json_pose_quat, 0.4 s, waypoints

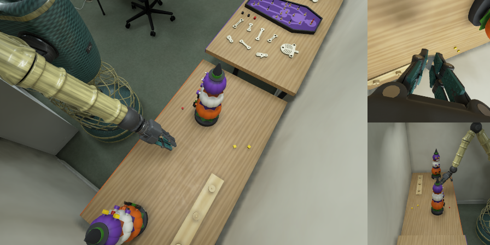R 708 -432 156, 66 -10 -74, 65 58 50, 15. Base. Camera 809 -649 947, -7 38 -92, 99 15 -1
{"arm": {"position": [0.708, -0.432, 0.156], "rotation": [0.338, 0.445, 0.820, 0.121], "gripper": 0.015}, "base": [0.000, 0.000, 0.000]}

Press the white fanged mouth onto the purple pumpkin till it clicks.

{"arm": {"position": [0.760, -0.345, 0.215], "rotation": [0.462, 0.535, 0.669, 0.229], "gripper": 0.008}}
